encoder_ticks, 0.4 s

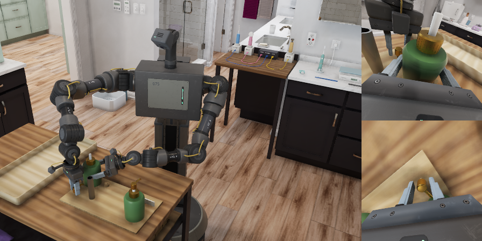R joints 101 34 -125 77 -62 15 -1, 609 -353 40, 3 2 -100, -71 -71 -4, 38. L joints 41 -11 -62 75 -21 -20 -145, 509 -309 72, 31 -92 -26, -95 -32 0, 86. Torso joints 738. Base. Camera 1793 207 1078, -88 -7 -48, -10 99 4
3202,2430,629,2921,1342,2223,2041,38,2517,1925,1348,2896,1808,1823,400,86,738,0,0,2048

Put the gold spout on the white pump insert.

3204,2430,629,2921,1340,2225,2040,0,2515,1924,1347,2897,1812,1819,399,76,738,0,0,2048
